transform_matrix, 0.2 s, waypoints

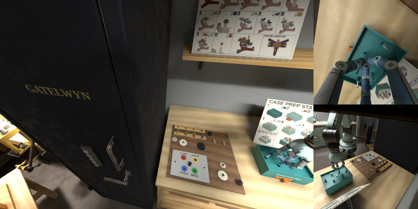R 434 -350 979, 0 0 -100, 100 -5 0, 6, tips 0 -9 146, 11 6 146, -9 5 146. Base. Camera 53 226 1567, 74 15 -65, 20 -98 0
matrix: 0.046 0.999 -0.002 0.434 0.999 -0.046 0.000 -0.350 0.000 -0.002 -1.000 0.979; gripper: 0.006; thumb: 0.000 -0.009 0.146; index: 0.011 0.006 0.146; middle: -0.009 0.005 0.146
base: 0.000 0.000 0.000

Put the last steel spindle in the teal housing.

matrix: 0.046 0.999 0.000 0.435 0.999 -0.046 -0.004 -0.350 -0.004 0.000 -1.000 0.977; gripper: 0.000; thumb: 0.000 0.002 0.140; index: -0.004 -0.003 0.136; middle: 0.006 0.001 0.138
